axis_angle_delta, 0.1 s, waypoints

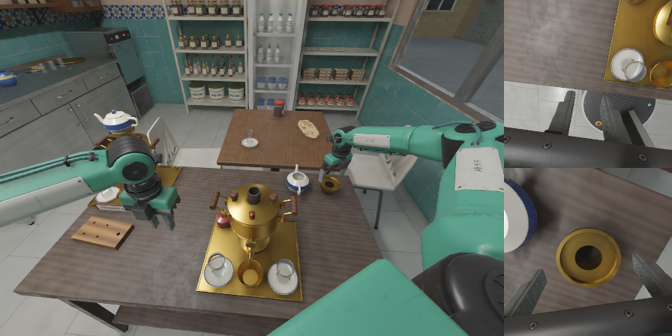R 558 -670 817, 1 0 -100, -6 -100 0, 110. L 500 21 991, 0 1 -100, -58 -82 -1, 33. Base. Head -27 40. Camera 131 -42 1431, 68 -35 -65, -46 -89 0

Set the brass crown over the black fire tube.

right position: -0.3 0.1 -4.0
left position: 0.0 0.0 0.0
base: 0.0 0.0 0.1
head: 0.5 0.0
